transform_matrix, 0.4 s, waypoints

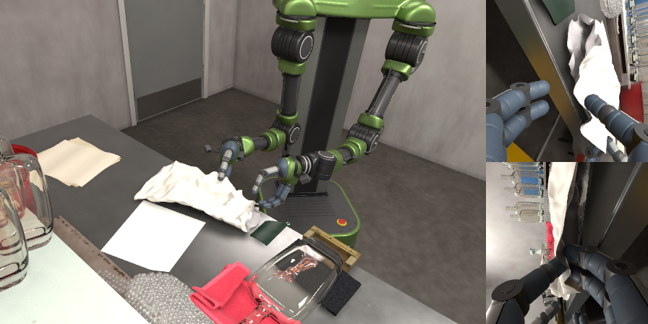R 506 -496 788, 94 -29 -16, -19 -9 -98, 0, tips 0 -6 146, 12 4 148, -12 4 148. L 581 -387 777, 48 -76 -43, -7 -53 85, 36, tips 0 27 146, 12 -26 147, -12 -26 147. Camera 1350 -570 1403, -83 13 -55, 11 99 7
right matrix: -0.270 -0.193 0.943 0.506 -0.953 -0.086 -0.290 -0.496 0.137 -0.977 -0.161 0.788; gripper: 0.000; thumb: 0.000 -0.006 0.146; index: 0.012 0.004 0.148; middle: -0.012 0.004 0.148
left matrix: 0.874 -0.073 0.480 0.581 0.374 -0.529 -0.762 -0.387 0.309 0.846 -0.435 0.777; gripper: 0.036; thumb: 0.000 0.027 0.146; index: 0.012 -0.026 0.147; middle: -0.012 -0.026 0.147

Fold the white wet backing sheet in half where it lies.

right matrix: -0.241 -0.188 0.952 0.502 -0.961 -0.092 -0.261 -0.494 0.137 -0.978 -0.158 0.786; gripper: 0.001; thumb: 0.000 0.006 0.140; index: 0.012 -0.006 0.143; middle: -0.012 -0.007 0.143
left thumb: 0.000 0.027 0.145; index: 0.012 -0.026 0.146
